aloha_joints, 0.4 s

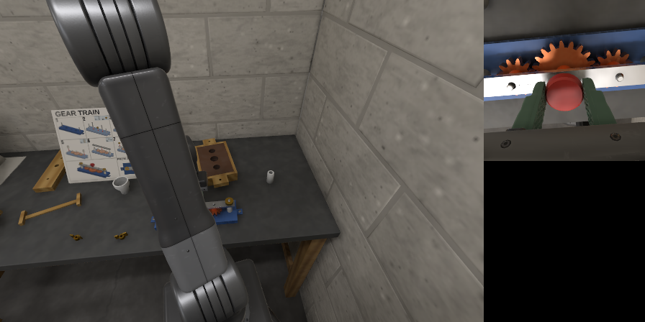R joints -13 29 117 0 35 24, 390 10 92, 0 0 -100, -18 -98 0, 38. Torso joints 458. Base. Camera -92 -23 705, 70 -20 -68, -27 -96 0
[-0.231, 0.502, 2.040, -0.005, 0.603, 0.414, 0.35, 0.458, 0.000, 0.000, 0.000]

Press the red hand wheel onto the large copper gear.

[-0.232, 0.484, 2.042, 0.000, 0.618, 0.410, 0.00, 0.458, 0.000, 0.000, 0.000]
